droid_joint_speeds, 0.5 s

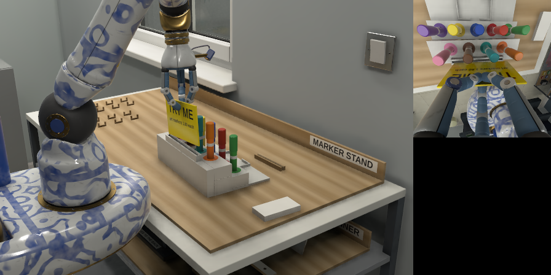R joints 44 30 84 116 144 -74 1, 390 108 207, -5 -15 -99, -57 -80 15, 0, tips 0 -7 146, 6 2 146, -10 6 146. Torso joints 583. Base. Camera -271 -961 612, 53 77 -37, 82 -57 -2

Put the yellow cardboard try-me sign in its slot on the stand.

[0.10, 0.01, 0.04, 0.07, 0.00, 0.12, 0.01, 0.99, 0.000, 0.000, 0.000, 0.000, 0.000, 0.000, 0.000, 0.000, 0.000, 0.000, 0.000, 0.000, 0.000]
